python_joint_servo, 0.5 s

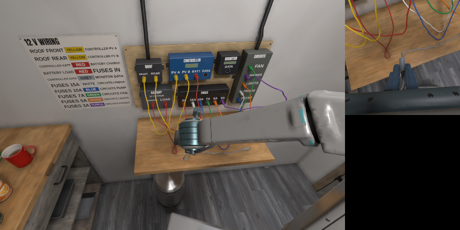R joints 58 19 110 141 110 -44 -82, 385 195 1080, 54 4 -84, 8 -100 0, 11. Torso joints 560. Base. Head 15 43. Camera 4 171 1576, 71 18 -68, 25 -97 0
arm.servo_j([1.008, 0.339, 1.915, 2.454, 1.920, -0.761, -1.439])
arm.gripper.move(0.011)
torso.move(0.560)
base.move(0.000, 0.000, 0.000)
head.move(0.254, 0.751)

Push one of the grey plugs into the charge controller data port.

arm.servo_j([1.085, 0.621, 1.963, 2.222, 1.990, -0.929, -2.003])
arm.gripper.move(0.000)
